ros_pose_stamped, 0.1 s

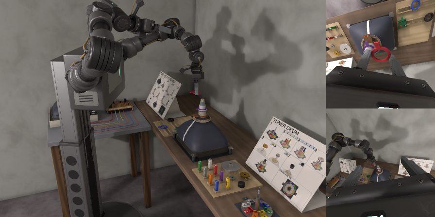R 385 -124 1496, 61 74 -29, 78 -61 8, 110. L 538 277 1098, 3 1 -100, -4 100 1, 53. Base. Camera 599 -1378 1650, -15 92 -37, 99 15 -1
right_pose: {position: {x: 0.3846, y: -0.1238, z: 1.4955}, orientation: {x: -0.711, y: -0.373, z: -0.549, w: 0.230}}
right_gripper: {position: 0.1100}
left_pose: {position: {x: 0.5385, y: 0.2765, z: 1.0978}, orientation: {x: -0.019, y: 1.000, z: 0.006, w: 0.017}}
left_gripper: {position: 0.0526}
base: {forward: 0.0000, left: 0.0000, turn_left: 0.000}

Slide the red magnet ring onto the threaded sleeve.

right_pose: {position: {x: 0.3849, y: -0.1237, z: 1.4955}, orientation: {x: -0.711, y: -0.374, z: -0.549, w: 0.231}}
left_pose: {position: {x: 0.5698, y: 0.2487, z: 1.0939}, orientation: {x: -0.007, y: 1.000, z: 0.003, w: 0.010}}
left_gripper: {position: 0.0429}
